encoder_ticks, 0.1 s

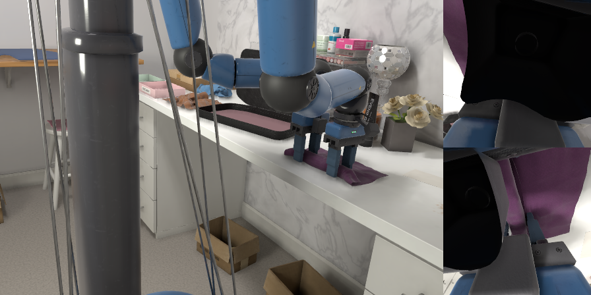R joints -21 6 86 0 -92 -70, 449 -75 765, 0 0 -100, 100 1 0, 42. L joints -26 7 84 0 -92 -64, 440 40 765, -1 0 -100, -100 0 1, 42. Torso joints 707. Base. Camera -302 -709 1126, 50 80 -32, 86 -51 6
1811,2118,3024,2048,1003,1257,42,1752,2132,3007,2049,1001,1321,42,707,0,0,2048

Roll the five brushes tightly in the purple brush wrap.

1810,2116,3041,2048,989,1252,45,1752,2129,3022,2049,989,1322,42,707,0,0,2048
